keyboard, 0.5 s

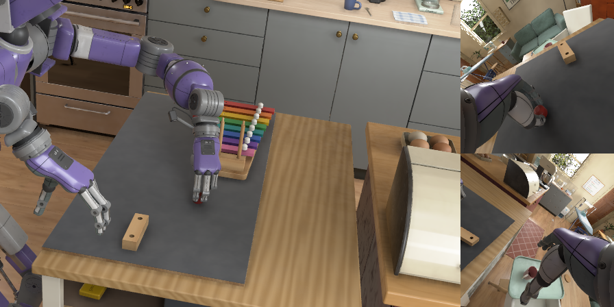R -202 670 951, 0 100 0, 99 0 -14, 96, tips 15 -12 123, 21 106 124, 4 106 125, -13 107 122. L 22 854 1358, 0 100 0, -18 0 98, 21, tips 15 -29 124, 24 -65 126, 6 -66 125, -10 -40 64. Base. Camera 1767, 6 48 88, 99 -12 0

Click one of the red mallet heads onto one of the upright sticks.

L> d24 r58 w37 x15 index 0 1 0 middle 0 1 0 ring 0 0 -6
